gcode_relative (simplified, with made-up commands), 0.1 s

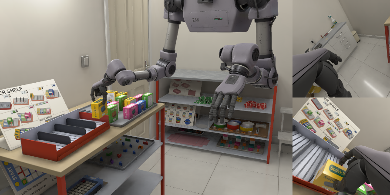R 389 -451 181, -4 -11 -99, 25 -96 10, 23, tips 14 20 124, 23 72 125, 5 44 63, -12 42 56, -28 40 51. L 380 280 268, 0 0 -100, -100 0 0, 96, tips 15 12 123, 26 -105 124, 5 -106 125, -16 -106 122, -40 -102 103. Base. Camera 1187 748 558, -67 -70 -25, -72 69 -1

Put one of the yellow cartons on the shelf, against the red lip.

T1 G91 G1 X22.2 Y6.4 Z0.2 A-0.3 B0.4 C-0.1 S7.9
